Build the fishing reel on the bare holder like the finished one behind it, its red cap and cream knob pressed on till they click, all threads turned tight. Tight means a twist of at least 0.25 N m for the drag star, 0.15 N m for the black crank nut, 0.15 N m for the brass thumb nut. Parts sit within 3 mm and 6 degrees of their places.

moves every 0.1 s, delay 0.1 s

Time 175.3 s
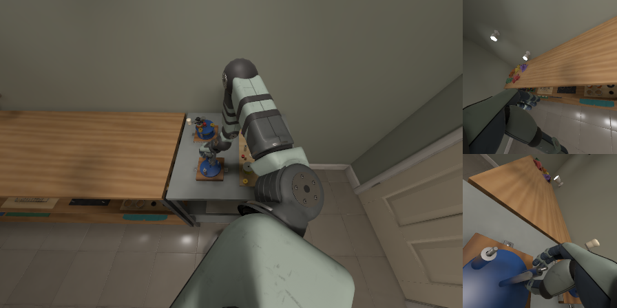C555 R465669363498600503414497551024t513520605i519558606m505558605r492534553e504554346 L364578242500600500581500442080t513510603i518411604m503411605r489410602e409530166 E446555

hold
Rr500500501
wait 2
R501494499t500498500i500501500m500502500
R501488500e505490499
R503477501
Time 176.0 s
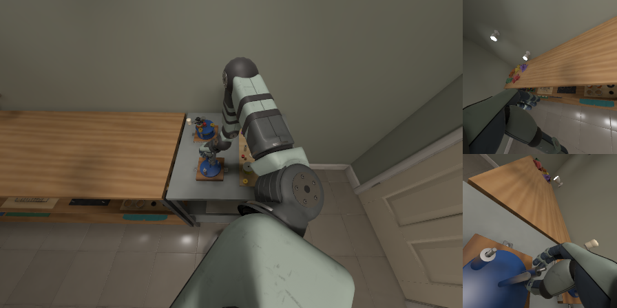C555 R466667363498600503414497551026t513520605i519559606m505559605r492534555e504554346 L364578242500600500581500442080t513510603i518411604m503411605r489410602e409530166 E446555

R509470502
R523473507
R537483513499500499500
R547494518
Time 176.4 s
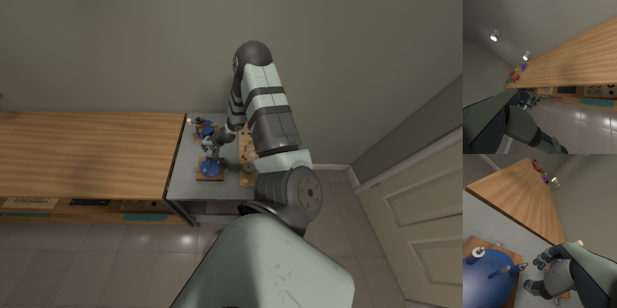C555 R472657365498600503414497551028t513519605i519559606m505560605r492534555e511545344 L364578242500600500581500442080t513510603i518411604m503411605r489410602e409530166 E446555

R552501521
R555506522
R554507521499500500500
R553509520499501499500
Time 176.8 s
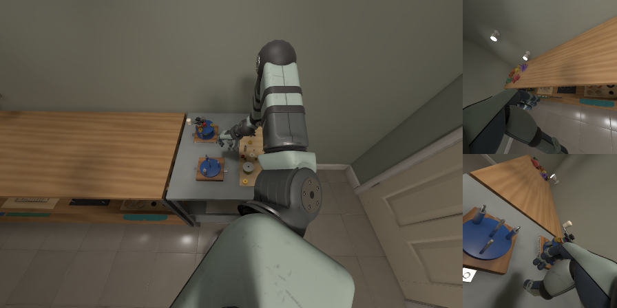C555 R493658374499600502414498551028t513519605i519559606m505560605r492534555e524545346 L364578242500600500581500442080t513510603i518411604m503411605r489410602e408530166 E446555

R551511519
R546514516
R538515513
R523514508
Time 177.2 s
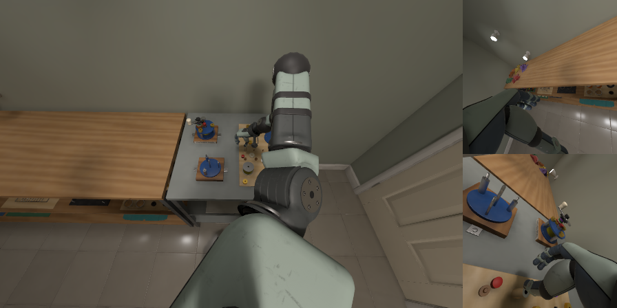C555 R513663381500600501414499552028t513519605i519559606m505560605r492534555e535552348 L363578242500600500581500442080t513510603i518411604m503411605r489410602e408530166 E446555

R510512503500500500500
R502507500
hold
hold
